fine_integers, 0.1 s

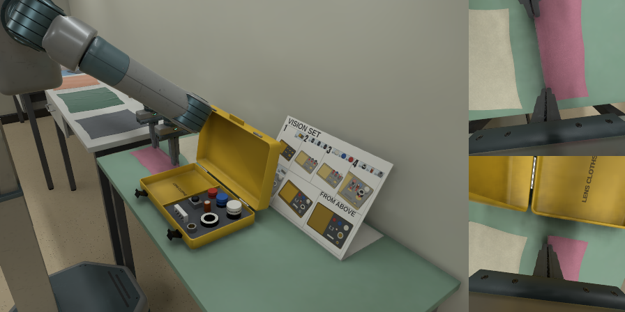R 484 -62 22, 0 0 -100, -100 2 0, 2. L 485 124 21, 0 0 -100, -100 2 0, 2. Base. Camera -88 -1262 743, 52 72 -47, 81 -58 1
48350,-6248,2181,21995,-22365,26,200,48544,12402,2124,22027,-22370,-1,195,0,0,0

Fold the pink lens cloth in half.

48435,-6277,2015,22005,-22385,32,0,48682,12387,1988,22036,-22371,1,0,-4,23,-1
